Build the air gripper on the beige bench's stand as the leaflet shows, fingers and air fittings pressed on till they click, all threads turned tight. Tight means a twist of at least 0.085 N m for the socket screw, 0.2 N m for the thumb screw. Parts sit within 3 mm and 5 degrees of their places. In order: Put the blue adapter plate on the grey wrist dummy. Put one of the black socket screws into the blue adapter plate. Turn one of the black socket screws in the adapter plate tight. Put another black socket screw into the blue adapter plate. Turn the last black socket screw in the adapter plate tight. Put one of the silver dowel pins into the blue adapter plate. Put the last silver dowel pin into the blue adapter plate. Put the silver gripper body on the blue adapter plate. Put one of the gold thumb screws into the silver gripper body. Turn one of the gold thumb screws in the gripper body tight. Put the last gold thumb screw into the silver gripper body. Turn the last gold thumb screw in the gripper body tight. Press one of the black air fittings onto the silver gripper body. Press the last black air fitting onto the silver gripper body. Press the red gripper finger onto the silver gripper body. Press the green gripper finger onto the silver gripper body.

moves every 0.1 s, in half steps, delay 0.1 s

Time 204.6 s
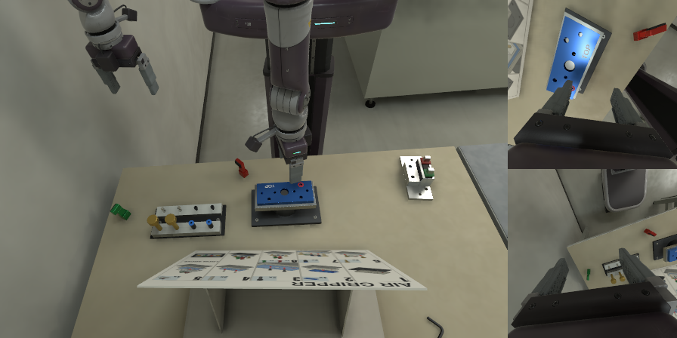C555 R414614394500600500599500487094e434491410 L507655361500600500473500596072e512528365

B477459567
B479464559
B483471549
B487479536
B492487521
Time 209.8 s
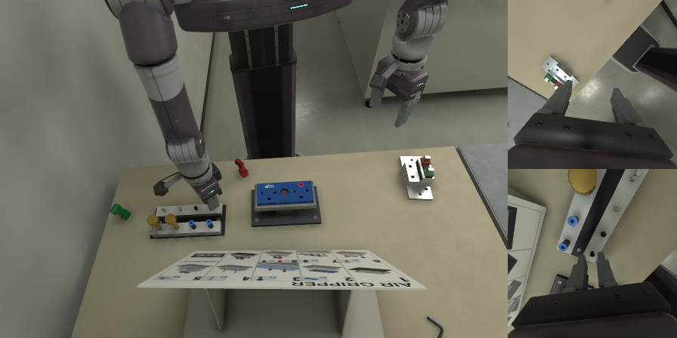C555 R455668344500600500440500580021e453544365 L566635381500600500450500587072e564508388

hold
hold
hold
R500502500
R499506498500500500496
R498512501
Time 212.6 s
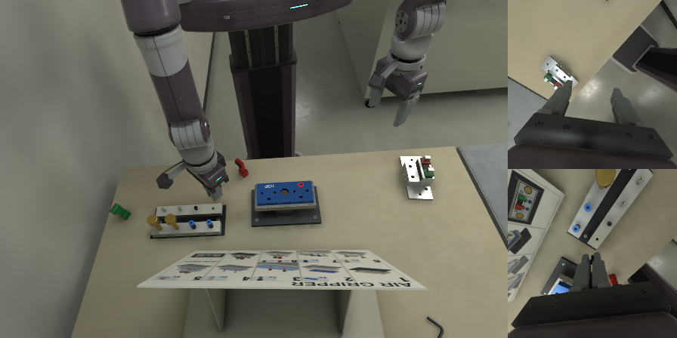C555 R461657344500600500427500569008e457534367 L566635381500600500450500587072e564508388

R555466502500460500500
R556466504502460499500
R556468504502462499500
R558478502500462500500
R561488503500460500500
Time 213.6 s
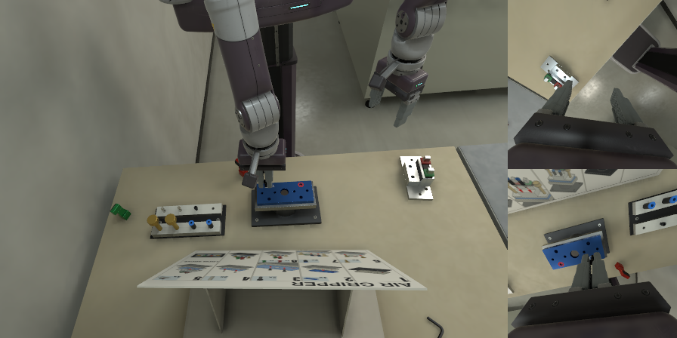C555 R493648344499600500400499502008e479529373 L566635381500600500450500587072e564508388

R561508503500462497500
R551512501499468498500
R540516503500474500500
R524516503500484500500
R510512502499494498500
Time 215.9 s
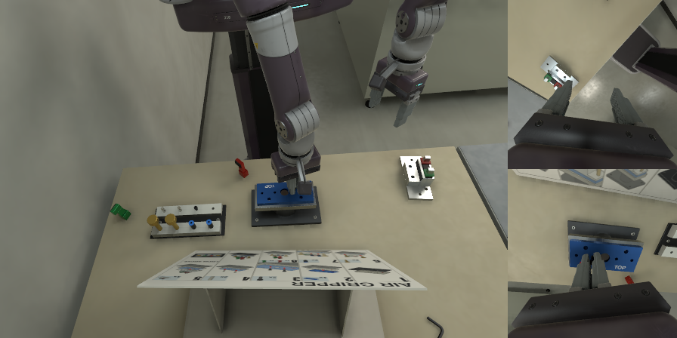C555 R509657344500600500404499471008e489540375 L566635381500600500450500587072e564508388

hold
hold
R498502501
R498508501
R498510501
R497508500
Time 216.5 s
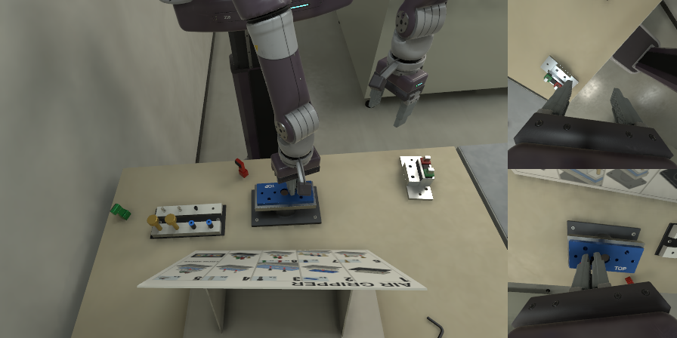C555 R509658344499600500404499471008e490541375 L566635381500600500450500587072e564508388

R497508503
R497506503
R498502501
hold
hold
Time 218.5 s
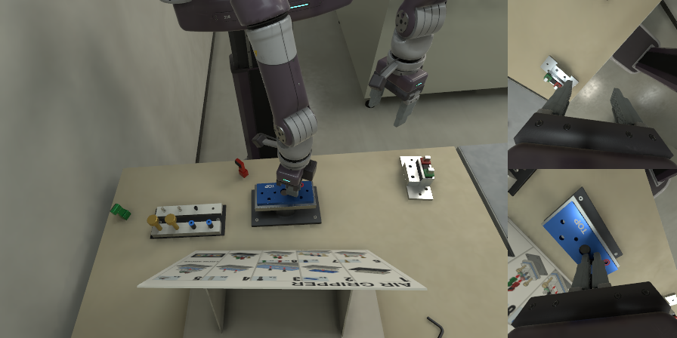C555 R508660345500600500549500587008e489543375 L566635381500600500450500587072e564508388

R500502497499612498500
R500502497499612498500
R500502497499614498500
R499502498497614500500
R499502498497612500500
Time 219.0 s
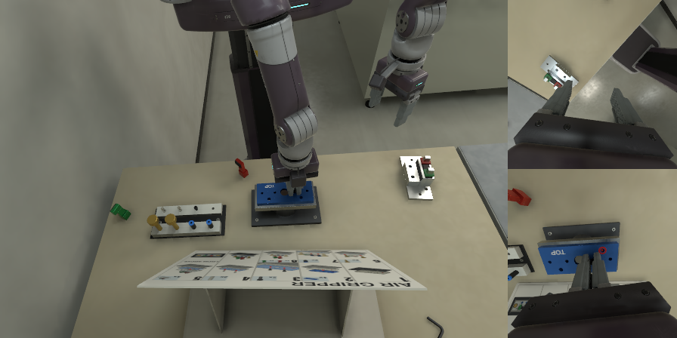C555 R509660345500600500600500502008e489543375 L566635381500600500450500587072e564509388

R497502497499612498500
R497502497500612500500
R497502497498612501500
R496502498497614500500
R496502498497614500500
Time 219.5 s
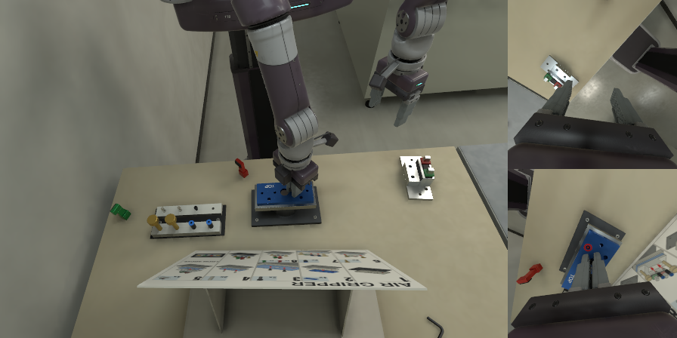C555 R509660345500600501553501415008e489543375 L566635381500600500450500587072e564508388

R496502498498614501500
R497502500498612501500
R496502501498608501500
R496502501498590501500
R496500501498568501510
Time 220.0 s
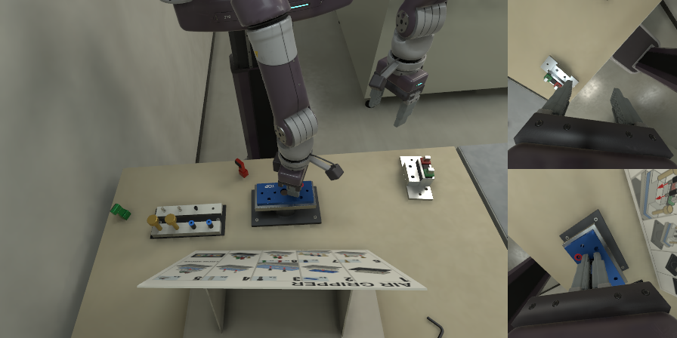C555 R509660345500600500456500410008e489543375 L566635381500600500450500587072e564508388

R496500501498538501508
hold
hold
R498500504500500500500
hold
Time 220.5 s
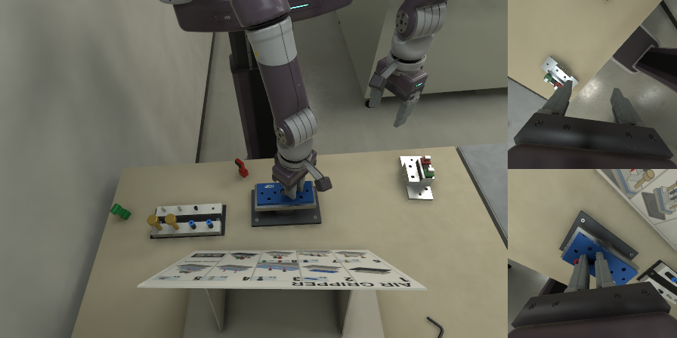C555 R508660344500600500430500429016e489543375 L566635381500600500450500587072e564508388

R498500501
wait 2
R498500501500474500500
R498500501500444500500
R497500503500418500500
R498498504500400500500
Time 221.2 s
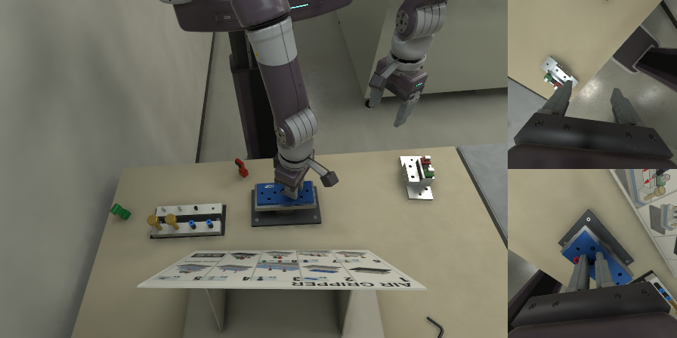C555 R509660344500600500452500413016e489543375 L566635381500600500450500587072e564508388

R498498504500390500500
R498498501502388499500
R498498501502388499500
R498498501500388500500
R498498501500388500500
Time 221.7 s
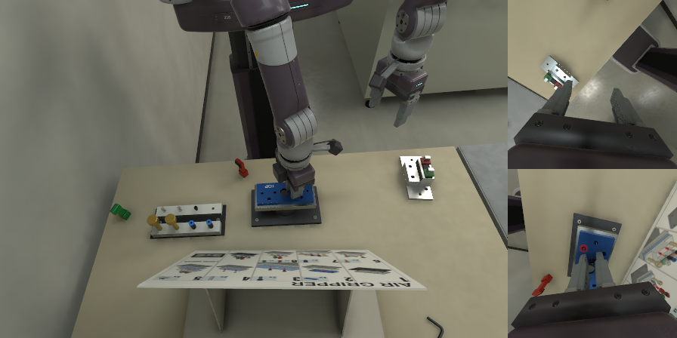C555 R509660345500600500548500412016e489543375 L566635381500600500450500587072e564508388

R498498501502388499500
R498498501502388499500
R498498501500390500500
R498498501500390500500
R497498503500388500500
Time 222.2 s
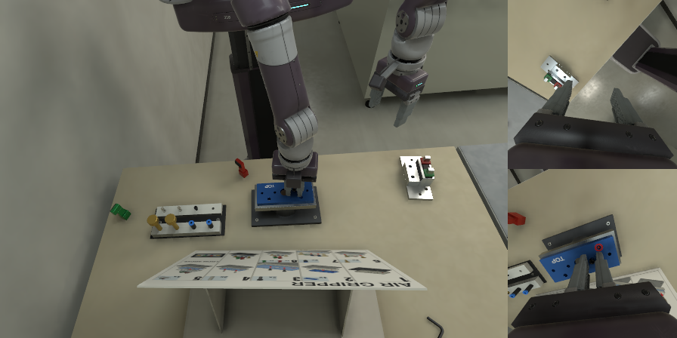C555 R509660345500600500600500496016e489543375 L566635381500600500450500587072e564508388

R497498503500388500500
R498498501500388500500
R498498501502390499500
R497498503502388499500
R497498503500388500500
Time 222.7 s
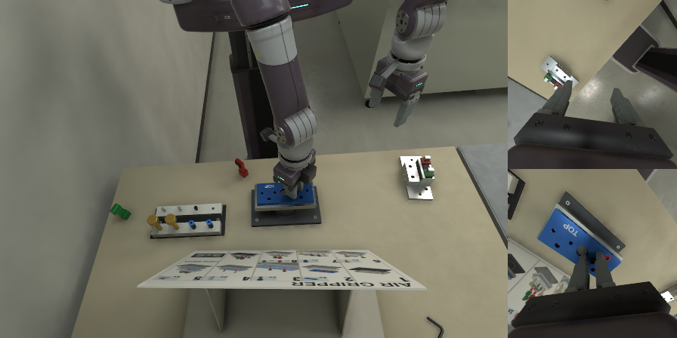C555 R509660345500600500555500584016e489543375 L566635381500600500450500587072e564508388

R498498501500388500500
R498498501500388500500
R498498501500390500500
R498498501500390500500
R498498501500388500500
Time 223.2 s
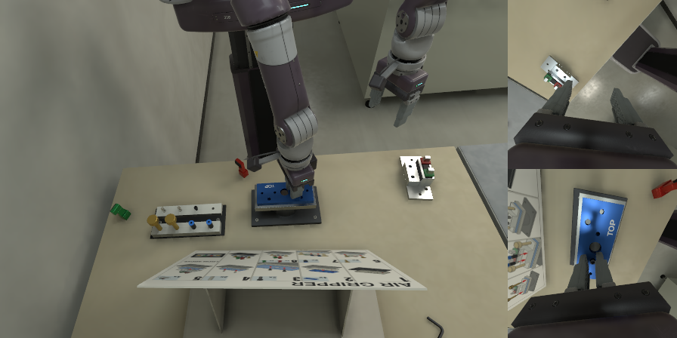C555 R509660344500600500457500590016e489543375 L566635381500600500450500587072e564508388

R497498503499388498500
R497496503499388498500
R498498501500388500500
R498498501500392500500
R498498501502408499500
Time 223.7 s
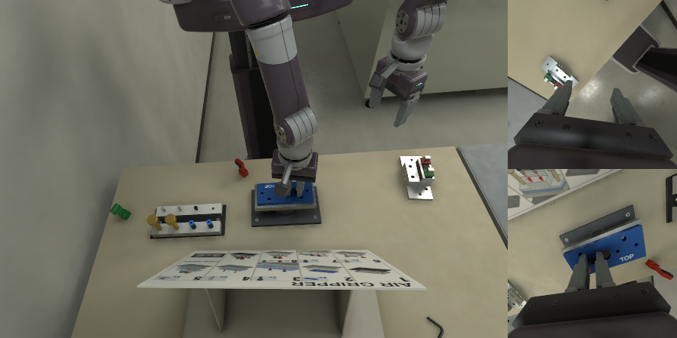C555 R509660344500600500400500509016e489543375 L566635381500600500450500587072e564508388

R497498503500430500500
R497498503500462500500
hold
R498498501
R498498501500500500484
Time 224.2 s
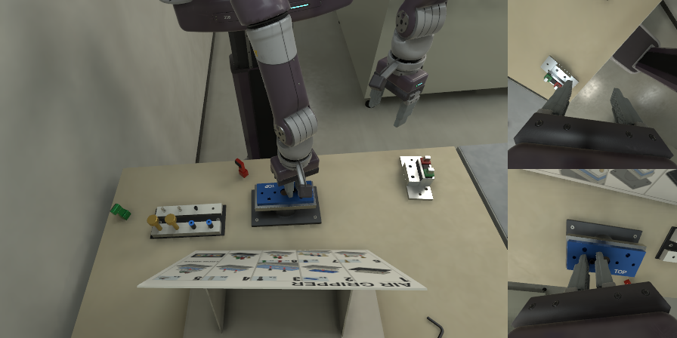C555 R508660345500600500406500467016e489542375 L566635381500600500450500587072e564508388

hold
hold
hold
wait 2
R498498501500526500500
R498498501500556500500
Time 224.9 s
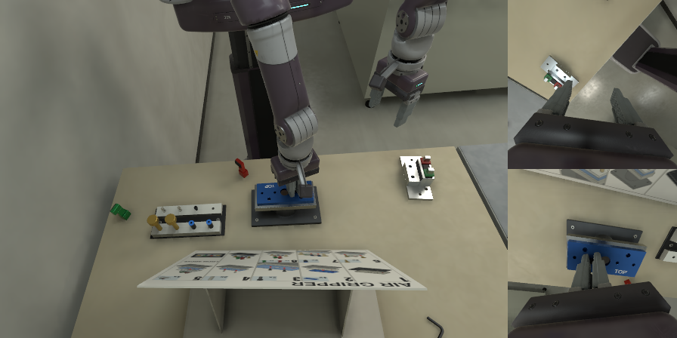C555 R509660345500600500406500467009e489543375 L566635381500600500450500587072e564508388

R498498501500584500500
R498498501500600500500
R498498501498608501500
R498498501498612501500e503498495 Le498500501
R498498501498612501500
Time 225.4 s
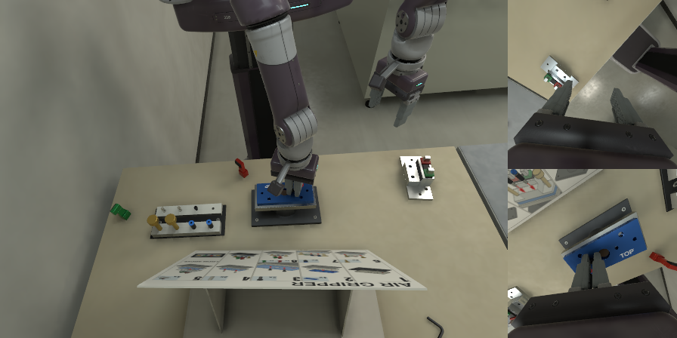C555 R509660345500600500409500542009e489543375 L566635381500600500450500587072e564508388

R498498501500612500500
R498498501499612498500
R498498501498612501500
R498498501500610500500
R500500500500610500500
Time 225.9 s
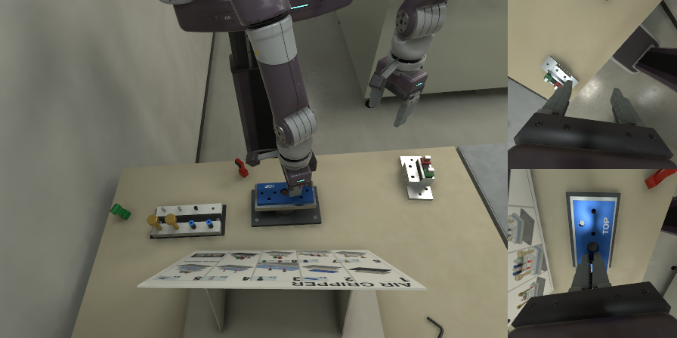C555 R508660345500600500490500599009e490542375 L566635381500600500450500587072e564508388

R500498500499612498500
R500498500497612500500
R500498500498612501500
R499498498500612500500
R499500498499612498500
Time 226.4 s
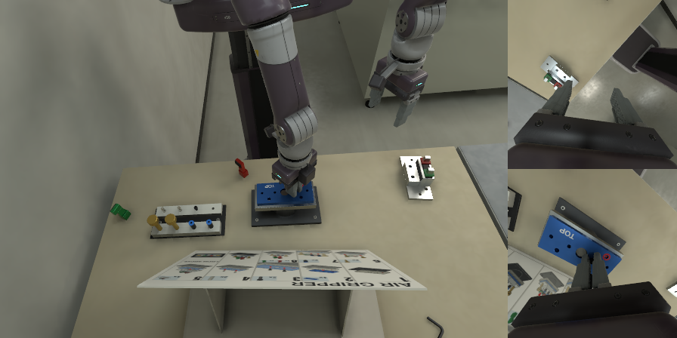C555 R508660345499600500580500561009e490542375 L566635381500600500450500587072e564508388

R499500498497612500500
R499500498497610500500
R499498498499610498500
R497498500499612498500
R497500500498612501500
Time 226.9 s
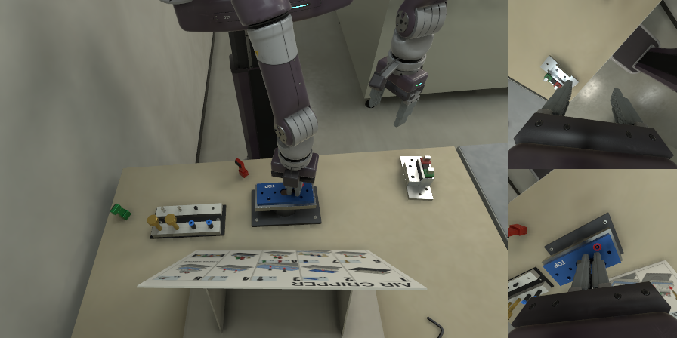C555 R509660345500600500593500463009e490542375 L566635381500600500450500587072e564508388

R497500500498612501500
R497500500497610500500
R497498500497610500500
R497498500498612501500
R497498500500612500500
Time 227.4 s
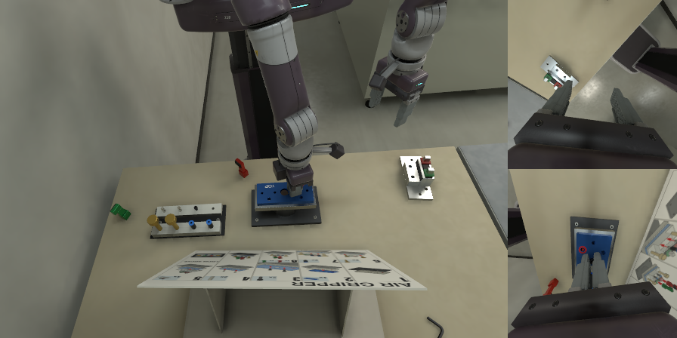C555 R509660345500600500517500401009e490542375 L566635381500600500450500587072e564508388

R497498500497608500500
R497498500498592501500
R497498500500570500510
R497498500500540500507
R497498503498514501500
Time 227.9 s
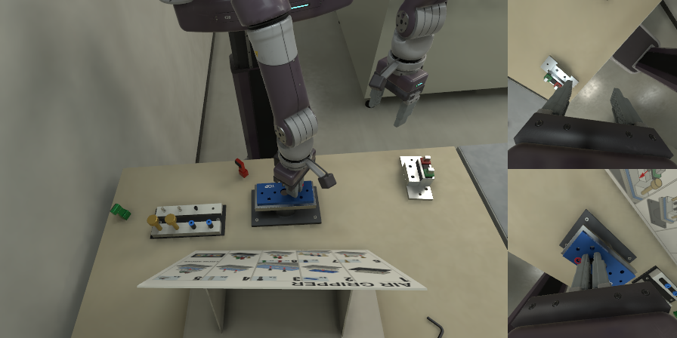C555 R509660345500600501434500425014e489543375 L566635381500600500450500587072e564508388

hold
hold
R498500501
hold
hold
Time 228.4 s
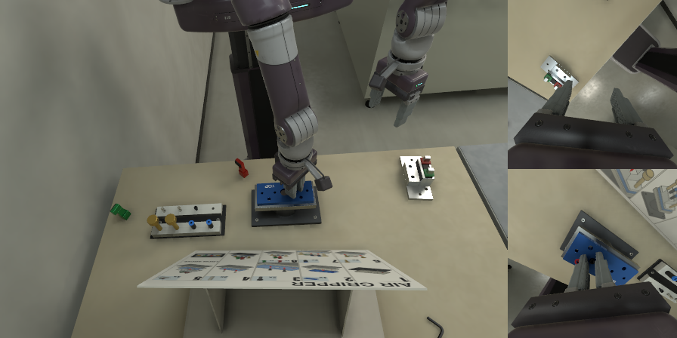C555 R509660345499600500430500429016e490543375 L566635381500600500450500587072e564508388

hold
R497498503500474500500
R497498503500444500500
R498498501502416499500
R498498501502398499500
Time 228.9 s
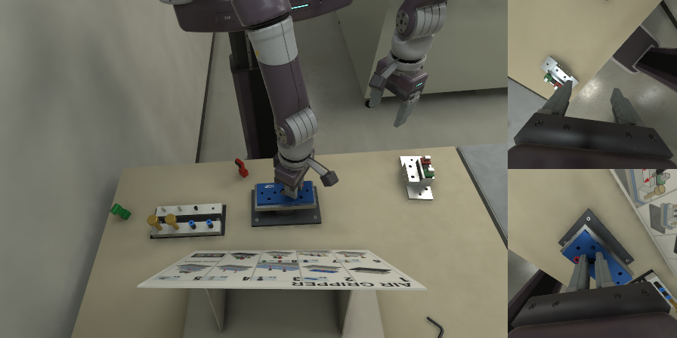C555 R509660345499600500451500413016e490543375 L566635381500600500450500587072e564508388

R498498501499390498500
R498498501499388498500
R497498503502388499500
R497498503503388500500
R498498501500388500500
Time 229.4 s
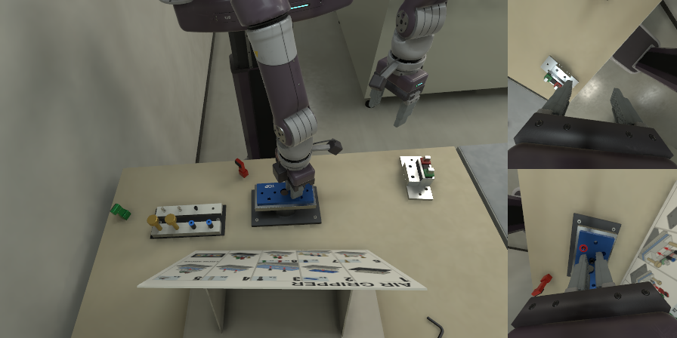C555 R508660345500600500548500413016e489543375 L566635381500600500450500587072e564508388

R498498501500388500500
R497498503500390500500
R498498504500390500500
R498498501500388500500
R498498501502388499500
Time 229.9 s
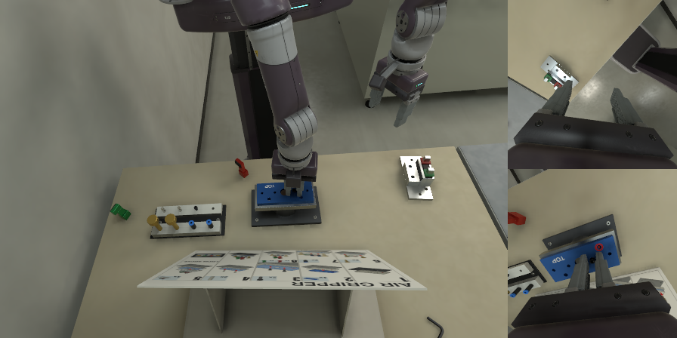C555 R509660345500600500600500496016e490542375 L566635381500600500450500587072e564508388

R497498503502388499500
R498498501500388500500
R498498501500388500500
R498498501500390500500
R497498503500390500500
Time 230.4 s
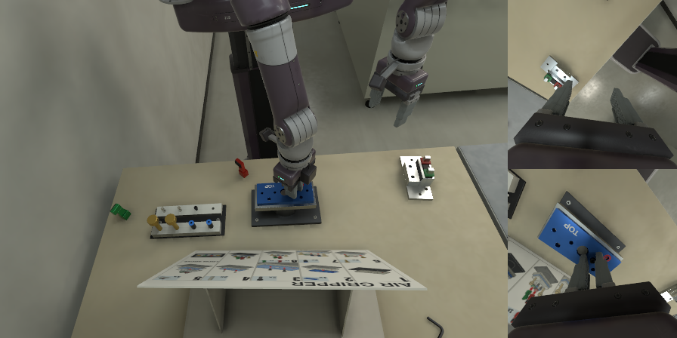C555 R509660344500600500554500584016e489543375 L566635381500600500450500587072e564508388

R498498501500388500500
R498498501500388500500
R498498501500388500500
R497498503500388500500
R497498503500390500500
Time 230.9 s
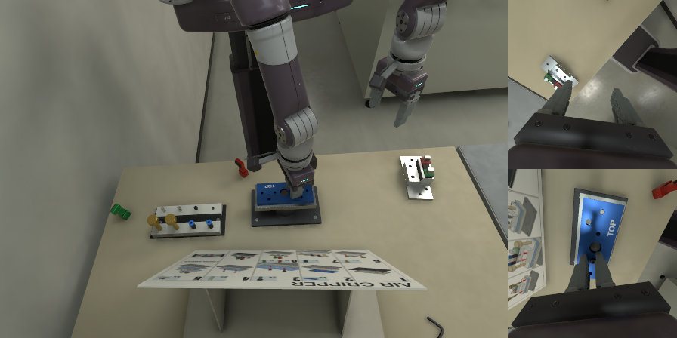C555 R509660344500600500456500590016e489543375 L566635381500600500450500587072e564508388

R498498501500390500500
R498498501502388499500
R498498501502388499500
R498498501499392498500
R498498501499408498500
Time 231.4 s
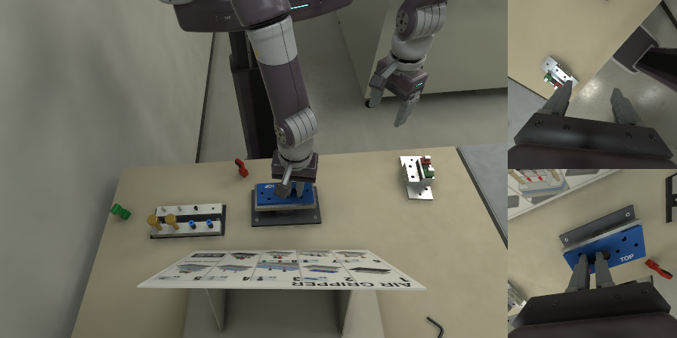C555 R509660344500600500400499509016e489543375 L566635381500600500450500587072e564508388

R497498503500428500500
R497498503500460500500
hold
hold
R498498501500500500484
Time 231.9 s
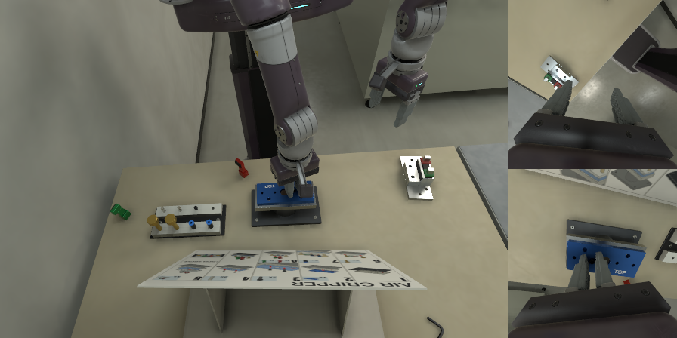C555 R509660344500600500406500466016e489542375 L566635381500600500450500587072e564508388

hold
hold
hold
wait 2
R497498503500526500500
R497498503500556500500
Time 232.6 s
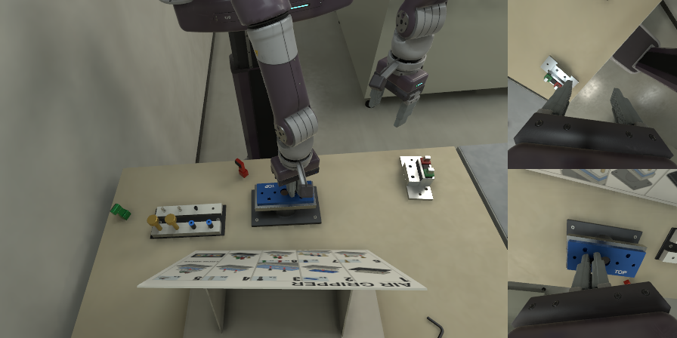C555 R509660344500600500406500466008e489542375 L566635381500600500450500587072e564508388

R497498503500584500500
R497498503500602500500
R498498501500610500500
R498498501498612501500
R498498501498610501500
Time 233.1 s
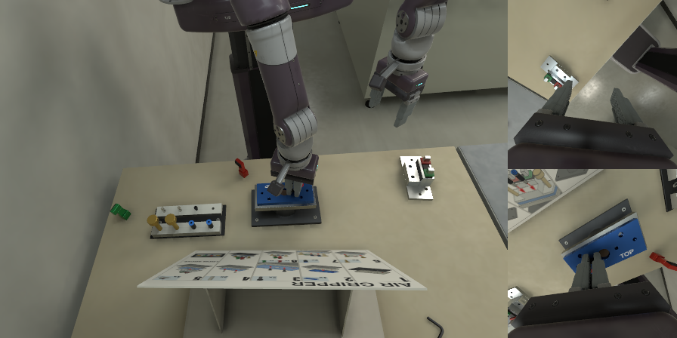C555 R508660345500600500409500542008e489542375 L566635381500600500450500587072e564508388

R498498501500610500500
R498498501500612500500
R498498501500612500500
R500498500498612501500
R500498500498612501500
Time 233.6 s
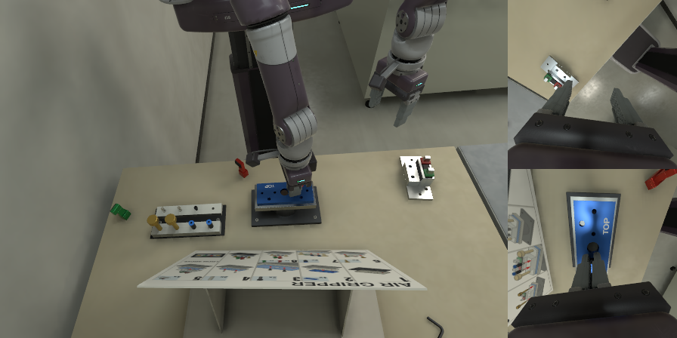C555 R508660345500600500489500599008e489542375 L566635381500600500450500587072e564508388

R500498500499610498500
R500498500499610498500
R500498500499612498500
R499498498498612501500
R499500498498612501500
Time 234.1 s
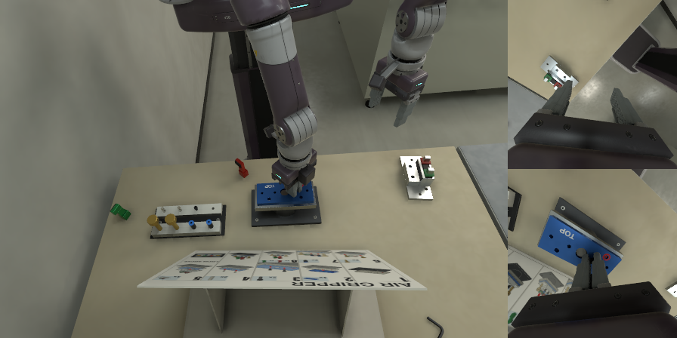C555 R508660345500600500579500561008e489543375 L566635381500600500450500587072e564508388

R499500498497612500500
R499498498497610500500
R499498498499610498500
R499498498499612498500
R499498498497612500500
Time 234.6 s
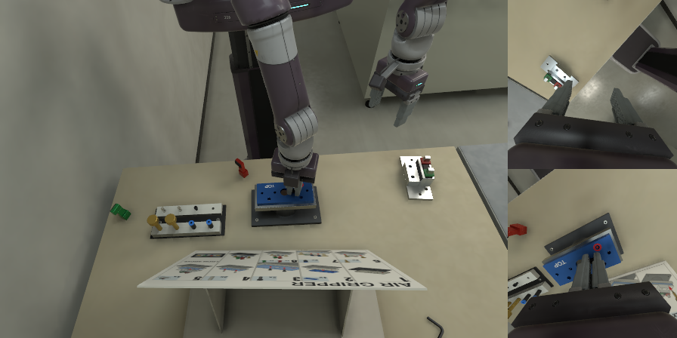C555 R509660345500600501593501464008e489543375 L566635381500600500450500587072e564508388

R496500498498612501500
R496500498498612501500
R497498500498610501500
R497498500498610501500
R497498500497612500500
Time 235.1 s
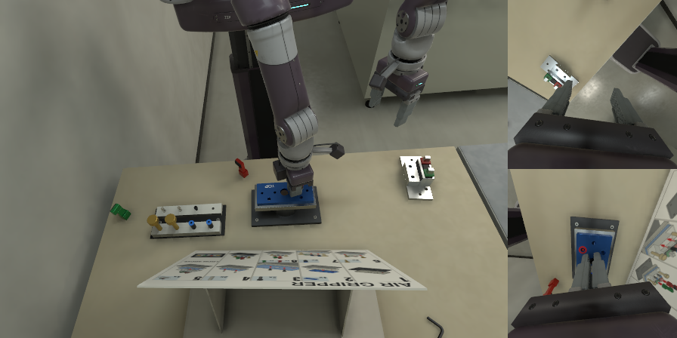C555 R509660345500600501517501401008e489543375 L566635381500600500450500587072e564508388

R496498501497610500500
R496498501498592501500
R496498501500570500510
R496498501500540500508
hold
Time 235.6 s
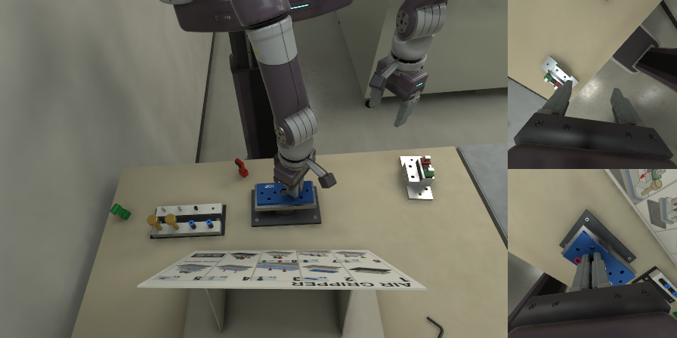C555 R509660345500600500435500424013e489543375 L566635381500600500450500587072e564508388

hold
hold
hold
hold
R498500501500474500500
R498500501500446500500
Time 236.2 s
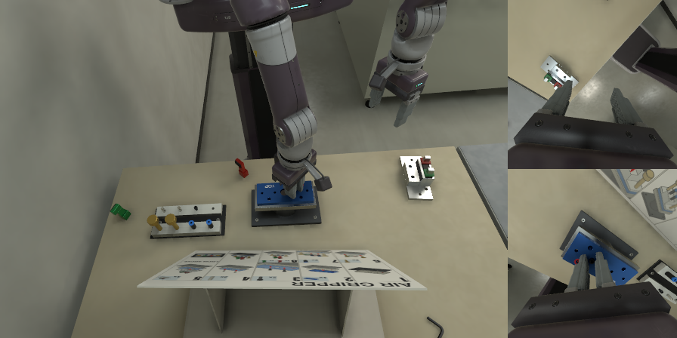C555 R509660344500600500430500429016e489543375 L566635381500600500450500587072e564508388

R498498501500420500500
R498496501500400500500
R497498503500390500500
R497498503500388500500
R497498503502388499500
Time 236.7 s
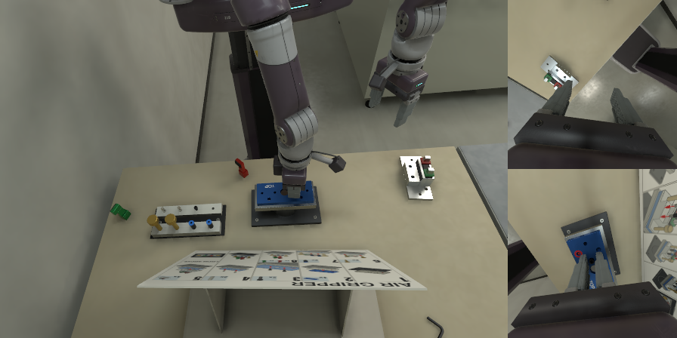C555 R509660344499600500498500400016e489543375 L566635381500600500450500587072e564508388

R498498501502388499500e502498493 Le498500501
R498498501500388500500
R498498501500390500500
R498498501502390499500
R498498501502388499500
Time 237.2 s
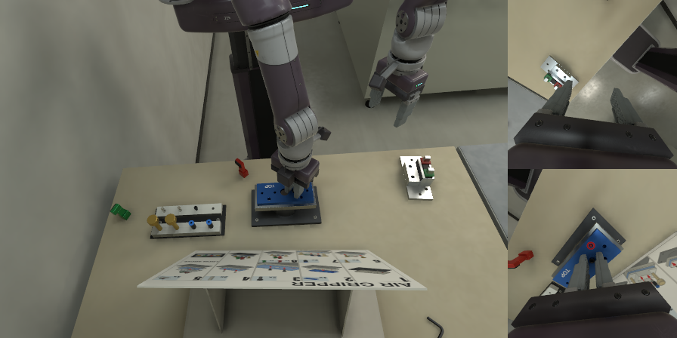C555 R509660344499600500585500447016e490542375 L566635381500600500450500587072e564508388

R498498501500388500500
R497498503500388500500
R497498503500388500500
R498498501500388500500
R498498501500388500500
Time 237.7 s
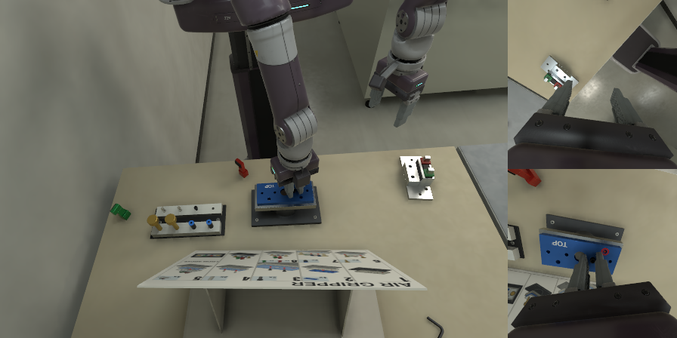C555 R508660344500600500589500545016e490542374 L566635381500600500450500587072e564508388

R498498501500388500500
R497498503500390500500
R497498503500390500500
R498498501500388500500
R498498501500388500500
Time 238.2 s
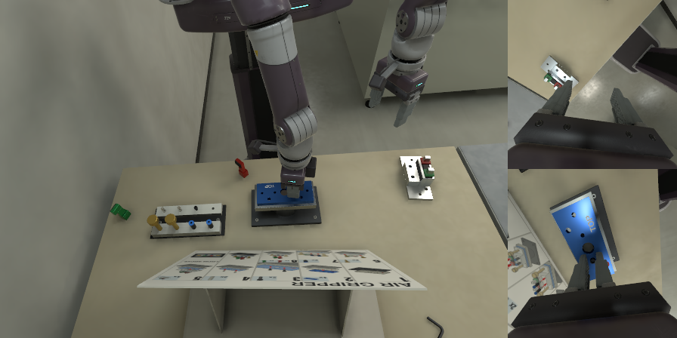C555 R508660345500600500507500600016e490542375 L566635381500600500450500587072e564508388

R500498503500388500500
R498498501500388500500
R498498501500388500500
R497498503500390500500
R497498503502390499500
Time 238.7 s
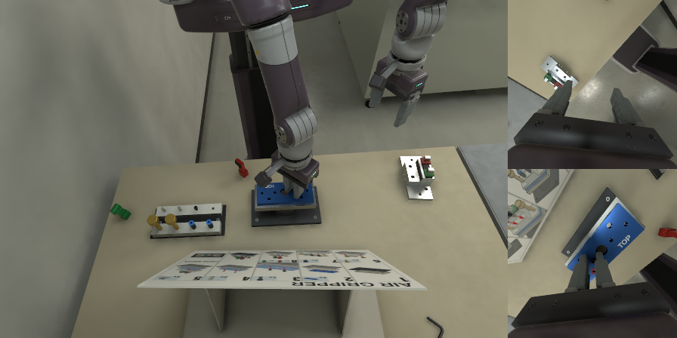C555 R509660344500600500418500557016e490542375 L566635381500600500450500587072e564508388

R498498501502392499500
R498498501500408500500
R498498501500432500500
R498498501500462500500
hold
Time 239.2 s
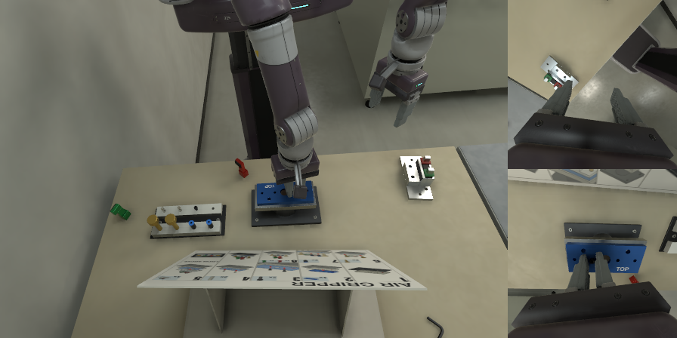C555 R509660345499600500404500474016e490542375 L566635381500600500450500587072e564508388

hold
R497498503499500498484
hold
hold
hold
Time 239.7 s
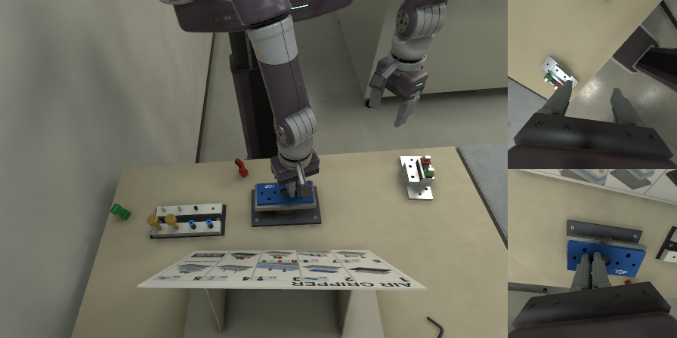C555 R509660344500600500405500468009e490542375 L566635381500600500450500587072e564508388

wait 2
R497498503500526500500
R497498503500556500500
R497498503500584500500
R497498503500600500500
R497498503500608500500
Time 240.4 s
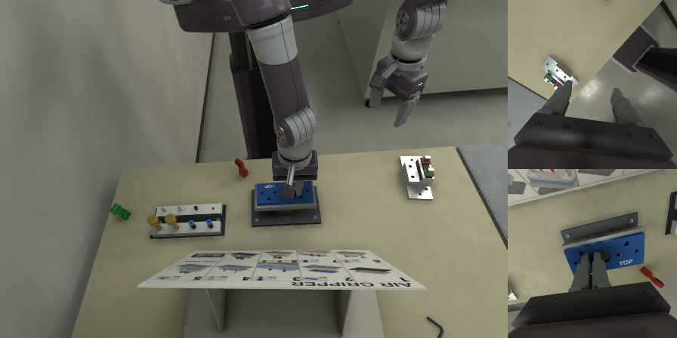C555 R509660344500600500401500514009e490542375 L566635381500600500450500587072e564508388

R498498501500612500500
R498498501500612500500
R500498503500612500500
R498498501500612500500
R498498501500610500500
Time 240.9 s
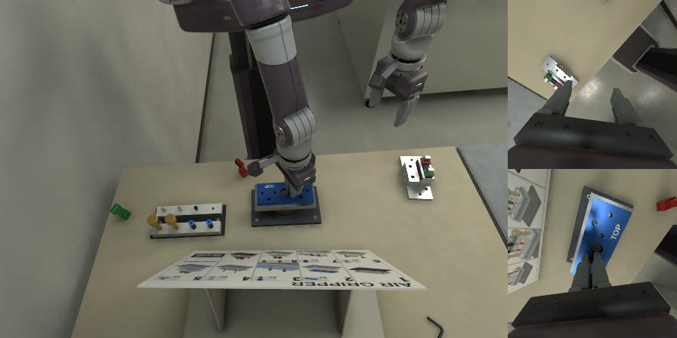C555 R508660345500600500460500592009e489542375 L566635381500600500450500587072e564508388

R500498500500612500500
R500498500500612500500
R500498500498612501500
R500498500498610501500
R500498500499612498500
